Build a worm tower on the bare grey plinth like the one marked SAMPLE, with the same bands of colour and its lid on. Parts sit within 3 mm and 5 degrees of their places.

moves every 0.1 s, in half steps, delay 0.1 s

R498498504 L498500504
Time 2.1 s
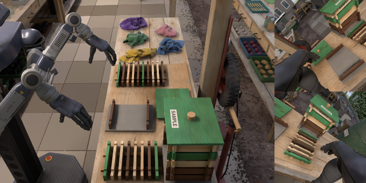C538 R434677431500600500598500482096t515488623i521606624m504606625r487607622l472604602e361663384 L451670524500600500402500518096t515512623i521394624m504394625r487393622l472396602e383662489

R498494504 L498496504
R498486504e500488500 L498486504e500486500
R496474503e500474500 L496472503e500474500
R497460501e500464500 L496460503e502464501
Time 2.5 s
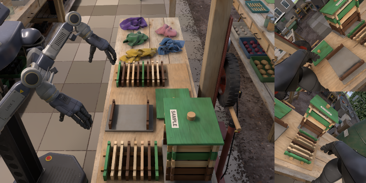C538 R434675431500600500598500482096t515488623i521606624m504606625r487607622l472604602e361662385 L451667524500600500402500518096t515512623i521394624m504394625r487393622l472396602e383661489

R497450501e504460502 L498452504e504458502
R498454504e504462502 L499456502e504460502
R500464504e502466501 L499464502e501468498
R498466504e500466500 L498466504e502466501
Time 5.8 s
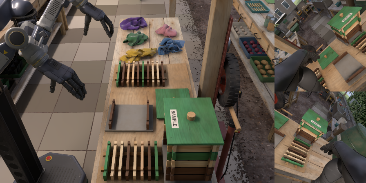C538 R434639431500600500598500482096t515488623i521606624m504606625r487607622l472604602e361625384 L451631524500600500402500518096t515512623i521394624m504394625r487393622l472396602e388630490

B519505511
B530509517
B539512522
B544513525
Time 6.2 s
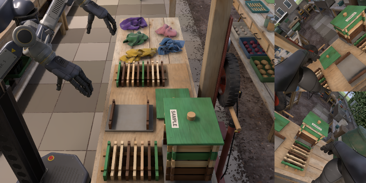C538 R442638434501600501599499485096t515488623i521606624m504606625r487607622l472604602e373625386 L456631528500600500401500515096t515512623i521394624m504394625r487393622l472396602e396630493

B544513526
B540513524
B533511519
B524507514
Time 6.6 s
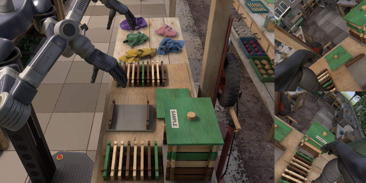C538 R471640447499600500600501493096t515488623i521606624m504606625r487607622l472604602e402625393 L479632541499600500400499507096t515512623i521394624m504394625r487393622l472396602e417630501

B512503507
L490496497
hold
hold
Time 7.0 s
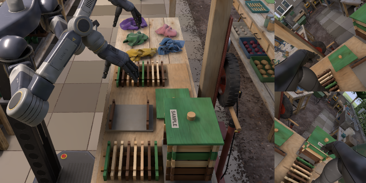C538 R478639451500600500600500495096t515488623i521606624m504606625r487607622l472604602e412625395 L483632546500600500400500505096t515512623i521394624m504394625r487393622l472396602e424630503

hold
hold
hold
hold
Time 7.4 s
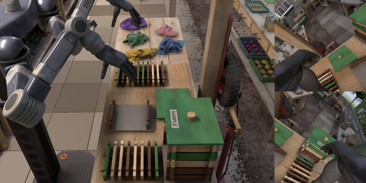C538 R478639451500600500600500495096t515488623i521606624m504606625r487607622l472604602e412625395 L482631545500600500400500505096t515512623i521394624m504394625r487393622l472396602e424630503

hold
hold
hold
hold
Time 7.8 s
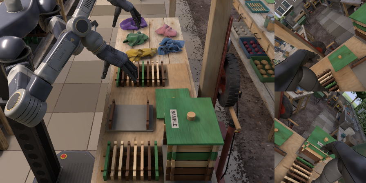C538 R478639451500600500600500495096t515488623i521606624m504606625r487607622l472604602e412625395 L482631545500600500400500505096t515512623i521394624m504394625r487393622l472396602e424630503

Li501500500r500511501l500502501
Li502500500m501500500r500542494l502524507
Li502500500m502500500r502563467l506554496
R496498503 Lr503549448l507560468
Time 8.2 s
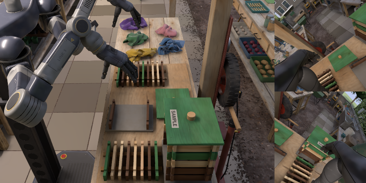C538 R478639451500600500600500495096t515488623i521606624m504606625r487607622l472604602e412625395 L483632545500600500400500505096t515512623i522395624m504394625r487412622l472403606e424630503

Lr502521458l504536455
Ll501510466
L498500504l500500487
Lr500500498
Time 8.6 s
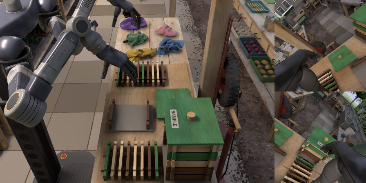C538 R478639451500600500600500495096t515488623i521606624m504606625r487607622l472604602e412625395 L482631545500600500400500505096t515512623i523394624m506394625r490461571l478462566e424630503

Lr500500498l501500498
Ri501500500r500489501l500498501 Lr500500498
Ri502500500m501500500r500458494l502476507 Lr500500498
Ri502500500m502500500r502437467l506446496 Ll500499499
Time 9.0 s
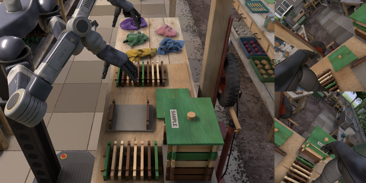C538 R478639451500600500600500495096t515488623i521606624m504606625r487604622l472604603e412625395 L483632545500600500400500505096t515512623i523394624m506394625r490461568l479462562e424630503

Rm502500500r503451448l507440468
Rr502479458l505464455 Lr500499499l500499499
Rl501490466
hold
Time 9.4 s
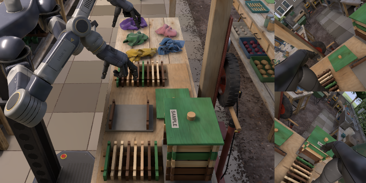C538 R478639451500600500600500495096t515488623i523606624m506606625r490540579l478540585e412625395 L483632545500600500400500505096t515512623i523394624m506394625r490461567l479461560e424630503

Rt500501500i500498501m500499500r500501495l500501494 Lt500499500i500502500m500501500
R500508500t500509501i500488501m500491500 L503506508t500491501i500512501m500509500e498496499
R506522497t500512501i500486501m500488500 L510516516t500488501i501515501m500512500e493486496
R513538493t500515501i501489500m500488500 L514528521t500486501i501513500m500512500e491486495
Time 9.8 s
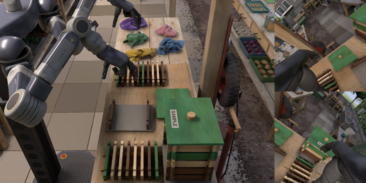C538 R478640451500600500600500495096t515491624i523601626m506603625r490540567l478539560e412626395 L483632546500600500400500505096t515509624i523400625m506397625r490460567l479461560e424629503

R514546490t500513500i501490500m500488500 L518536525t500489500i500512500m500512500e495490497
R514554490t500513500i500489500m500488500 L521544529t500490500i500512500m500512500e504500502
R517562489499500497500t500514500i500489500m500488500 L522550532t500488500i500512500m500512500e514514507
R517566489t500512500i500489500m500488500 L524554533t500488500i500512500m500512500e521526511
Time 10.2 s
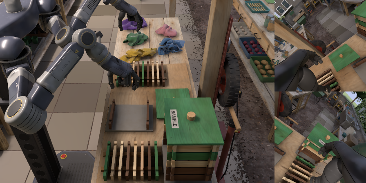C538 R482650448500600500600500495062t515509624i524584626m506587625r490540566l478539560e410632394 L488640551500600500400500505063t515493624i524418625m506414625r490460567l479461560e423627503

R516566490499500497500t500510500i500488500m500488500 L525556534t500489500i500512500m500512500e521526511
R517568489500500496500t500509500i500487500m500488500 L524556533t500490500i500512500m500512500
R517568489t500509500i500488500m500488500 L524556533499498497500t500490500i500505500m500512500
R517566489499500497500t500509500i500493500m500495500 L525554531t500490500i500505500m500505500e524540519
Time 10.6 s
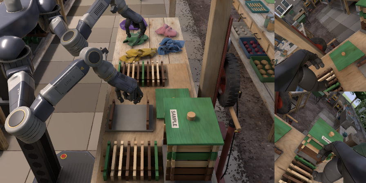C538 R486666445502600500600498495033t515522624i524569626m506571625r490540566l478539560e407643394 L494653557499600500400499505033t515479625i524433625m506429625r490460567l479461560e428632506

R517568489499500497500t500504500m500495500 L525556531t500496500m500505500
R515568488499500497500t500504500e485538503 L524556533t500496500
R515566488499498497500t500504499i499497499m500496499e486534506 L524556533t500497499i500502499m500503499r500500499l500500499
R517566489500500496500t500501500i500499500m500499500e486538509 L524556533t501490497i499505498m500505498r500500497l500500498
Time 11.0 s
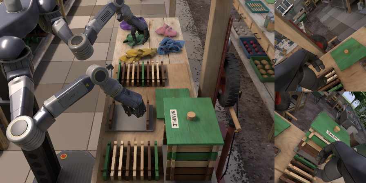C538 R490679442503600500600497496018t515530625i524562626m506564626r490540566l478539560e404652395 L499664563500600500400500504020t515471625i524438626m506436626r490460567l479461560e433640510

R517568489500500496500e488538510 L525556531501500498500t500498500i500501500m500501500r500500499l501500500
R514568490t500499500i500501500e492536511 L525556531t500495499i500502500m500502499r500500499l501500499
R514568490499500497500e494534512 L525554531499500497500t500493498i499503499m500503499r500500497l500500497
R517568489 L524554533t499503501i500498501m500498501r500500501l500500501
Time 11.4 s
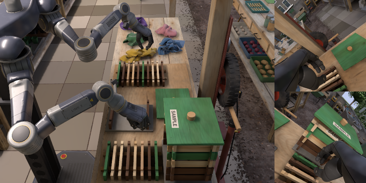C538 R495697439505600500600495496015t515531624i524561626m506562626r490540566l478539560e401660397 L506678571501600500400501504010t516465624i524440625m506440625r490460565l479461559e437646515

R517568489499500497500 L524556533l500500502
R514568490500500496500 L525556534r500500502l500500502
R514566490 L525556534r500500501
R514564490499500497500e503522515 L525554531e516520531
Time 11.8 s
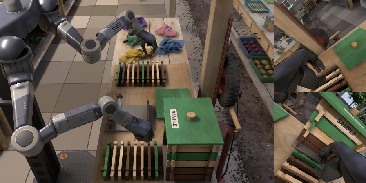C538 R499713436507600500600493496015t515531624i523561625m506562626r490540566l478539560e399668400 L512691577501600500400501504014t515468624i524439626m506438625r490460566l479461559e441652521

R514562491e504518513 L525554531499498497500e514518530
R511558492e506520514 L525554534e515522532
R510552494e506518514 L525554534501500498500e516522535
R505536496 L518538523
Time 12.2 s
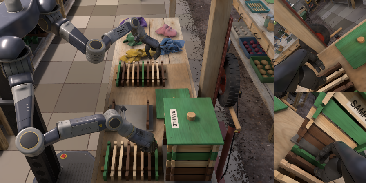C538 R503727433508600500600492496015t515531624i523561625m506562626r490540566l478539560e400673403 L518704584502600499400502504015t515468624i524439626m506438625r490460566l478461559e445657529

L505516512
hold
R497496501
hold
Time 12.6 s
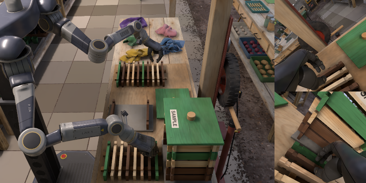C538 R504732433508600500600492496015t515531624i523561625m506562626r490540566l478539560e400675404 L521709587502600500400502504015t515468624i524439626m506438625r490460566l478461559e446659532

hold
hold
R500496504 L498498504
hold
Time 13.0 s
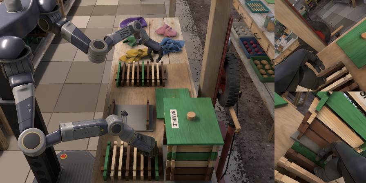C538 R504732433508600500600492496015t515531624i523561625m506562626r490540566l478539560e400675404 L521709587502600500400502504015t515468624i524439626m506438625r490460566l478461559e446659532

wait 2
L499498502
L503492506501498498500
L509484514501498494500
L514474521502498492500e505508516
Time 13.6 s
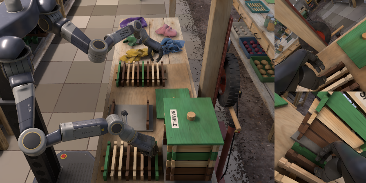C538 R504732433508600500600492496015t515531624i523561625m506562626r490540566l478539560e400675405 L521708588503600500400503503015t515468624i524439626m506438625r490460566l478461559e446658532

L519464528503496490500e506516523
L524456535502494488500e508514527
L528446537504494484500e509514530
L530440538506494485500e508516536
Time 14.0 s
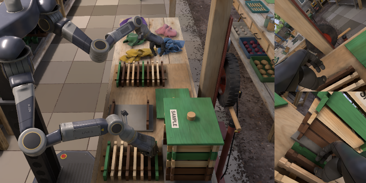C538 R504732433508600500600492496015t515531624i523561625m506562626r490540566l478539560e400675405 L526700594510599502401510500015t515468624i524439626m506438625r490460566l478461559e448660537

L530436538506494485500e510516541
L531432536505496482500e508518545
L530432534505498482500e507520551
L528436528506500485500e505520555
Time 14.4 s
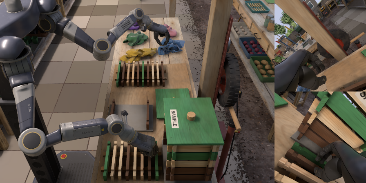C538 R504732433508600500600492496015t515531624i523561625m506562626r490540566l478539560e400675404 L534686602522597507403522497015t515468624i524439626m506438625r490460566l478461559e449664545

L525442522506500485500e502524557
R497498501 L522452514504502488500e499524558
L519462507505504491500e496522559
L515474501503504495500e493520562
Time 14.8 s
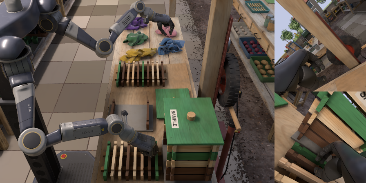C538 R504732433508600500600492496015t515531624i523561625m506562626r490540566l478539560e400675404 L541673607532594511405532499015t515468624i524439626m506438625r490460566l478461559e450669558

L513490498501506498500e490520562
L507504495499506502500e488520562
L503518490499506506500e486518558
L498530490498506508500e482516556
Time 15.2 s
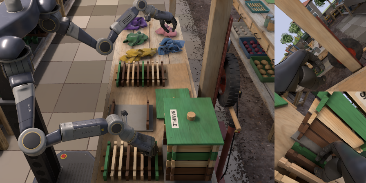C538 R504732433508600500600492496015t515531624i523561625m506562626r490540566l478539560e400675404 L544671606533594511406533503015t515468624i524439626m506438625r490460566l478461559e448674571

L494542490497504510500e479516552
L491550491495502513500e480514548
L486556493494502515500e480510546
L480558494494502515500e479510541
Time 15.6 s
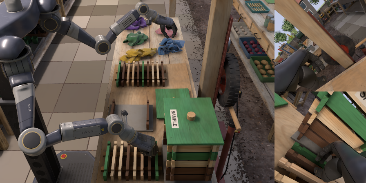C538 R504731433508600500600492496015t515531624i523561625m506562626r490540566l478539560e400675404 L544680603525596508403525505015t515468624i524439626m506438625r490460566l478461559e443677583

L479558496494502515500e479508536
L479556496493500514500e483506532
L479550498493498514500e483506527
L478546500495498513500e486504522
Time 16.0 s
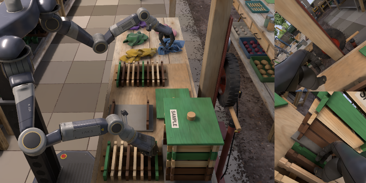C538 R504731433508600500600492496015t515531624i523561625m506562626r490540566l478539560e400675404 L539693602513599504401513505015t515468624i524439626m506438625r490460566l478461559e438680591

L479538501496500512500e489502517
L483528498496500507500e492502511
L489518499497498505500e495500509
L493508501
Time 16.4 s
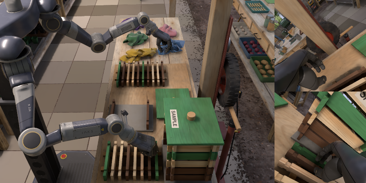C538 R504731433508600500600492496015t515531624i523561625m506562626r490540566l478539560e400675404 L535702602505600500400505504015t515468624i524439626m506438625r490460566l478461559e435681595

hold
hold
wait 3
L496498498
hold
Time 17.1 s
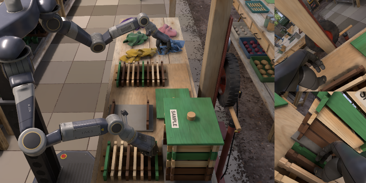C538 R504731433508600500600492496015t515531624i523561625m506562626r490540566l478539560e400675404 L534704602503600500400503503015t515468624i524439626m506438625r490460566l478461559e435681596

hold
L497514501
L497534501
L497556501
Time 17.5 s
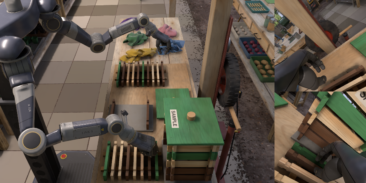C538 R504731433508600500600492496015t515531624i523561625m506562626r490540566l478539560e400675404 L534704602504600500400504503015t515468624i524439626m506438625r490460566l478461559e434682596

L497574501
L497584501
L499584502
L497576501
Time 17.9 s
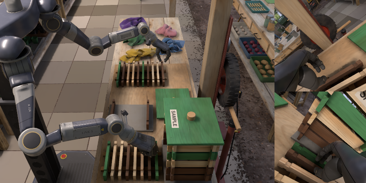C538 R504731433508600500600492496015t515531624i523561625m506562626r490540566l478539560e400675404 L534720602503600500400503503015t515468624i524439626m506438625r490460566l478461559e431686593

L497560501
L498532499
hold
hold
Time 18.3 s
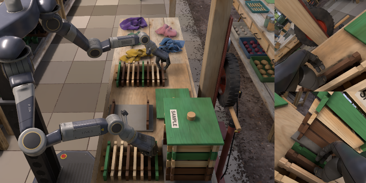C538 R504731433508600500600492496015t515531624i523561625m506562626r490540566l478539560e400675404 L534734602503600500400503503015t515468624i524439626m506438625r490460566l478461559e430688592

L497498501
L497500501
L498512499
L498524499
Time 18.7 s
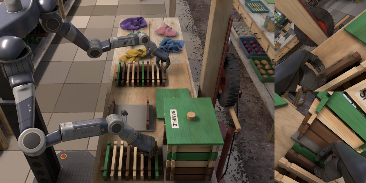C538 R504731433508600500600492496015t515531624i523561625m506562626r490540566l478539560e400675404 L534734602503600500400503503015t515468624i524439626m506438625r490460566l478461559e430688592

L498526499
L497520501t500495500i500505500m500504500
L497510501t500494500i500506500m500505500
L496502503t500494500i500507500m500505500
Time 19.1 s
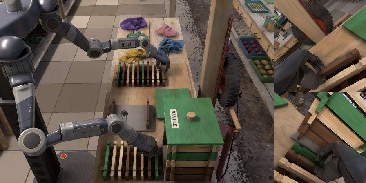C538 R504731433508600500600492496015t515531624i523561625m506562626r490540566l478539560e400675404 L534740602503600500400503503011t515466625i524441626m506440626r490460566l478461559e430688591

Lt501498499i500503499m500501499
L497494501t501493497i499504498m500502498r500500499l501500499
L496474498500502500500t501489496i498506497m500504497r500500497l501500497
L495448493m500504499
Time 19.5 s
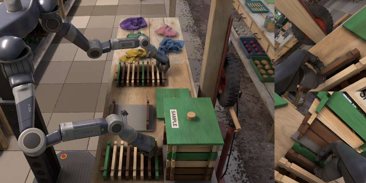C538 R504731433508600500600492496015t515531624i523561625m506562626r490540566l478539560e400675404 L534739602503600500400503503009t515465624i524442626m506442625r490460565l479461559e430688591

L483434471r500500497l501500497
L472430445500502500500t501491497r500500497
L466442431500514500500m500504498r500500497l500500498
L463456424500526500500
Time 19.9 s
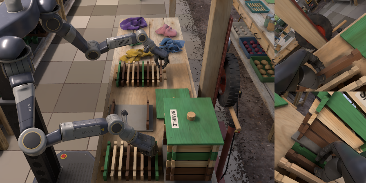C538 R504731433508600500600492496015t515531624i523561625m506562626r490540566l478539560e400675404 L530725593504600500400504506008t514465624i524443626m506442626r490460561l479461555e427690590

L462468422499534502500r500500497l500500498e488508498
L463474420499536502500
L462480422500536500500i499505498r500499498l500499498
L461484419500538500500
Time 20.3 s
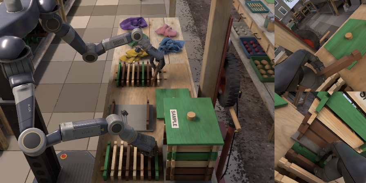C538 R504731433508600500600492496015t515531624i523561625m506562626r490540566l478539560e400675404 L523719578504600499404504527008t514465624i523443626m506442625r490460559l479461553e424693588

L459486418499538502500
L460488416499536502500r500499499l500499499
L461492419500536500500
L460494421500536500500
